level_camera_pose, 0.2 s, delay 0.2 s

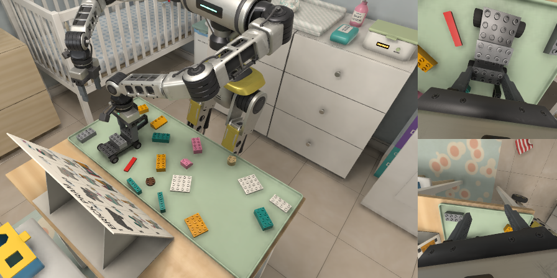R -422 673 902, 0 100 0, 31 0 95, 74. L -259 731 744, 0 100 0, -73 0 69, 63. Base. Camera 787, 3 71 70, 100 -4 0
R394668476500600500531500595074 L435683436500600500427500569063 B500500500

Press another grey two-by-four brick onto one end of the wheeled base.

R394669475500600500531500595074 L436687436500600500427500569053
